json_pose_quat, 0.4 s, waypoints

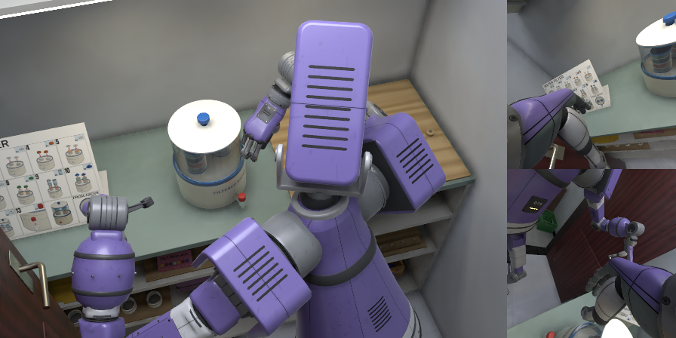R 336 -108 331, 21 10 -97, -18 98 6, 28, tips 15 25 124, 24 68 126, 6 68 126, -10 40 66. L 426 266 280, 0 1 -100, -100 10 0, 96, tips 15 13 123, 21 -106 124, 4 -106 125, -13 -107 122. Base. Camera -299 445 1307, 48 -40 -78, -67 -74 -3
{"right": {"position": [0.336, -0.108, 0.331], "rotation": [0.109, -0.084, 0.990, 0.042], "gripper": 0.028, "thumb": [0.015, 0.025, 0.124], "index": [0.024, 0.068, 0.126], "middle": [0.006, 0.068, 0.126], "ring": [-0.010, 0.040, 0.066]}, "left": {"position": [0.426, 0.266, 0.280], "rotation": [0.004, -0.672, 0.741, 0.003], "gripper": 0.096, "thumb": [0.015, 0.013, 0.123], "index": [0.021, -0.106, 0.124], "middle": [0.004, -0.106, 0.125], "ring": [-0.013, -0.107, 0.122]}, "base": [0.000, 0.000, 0.000]}

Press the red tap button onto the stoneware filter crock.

{"done": true}
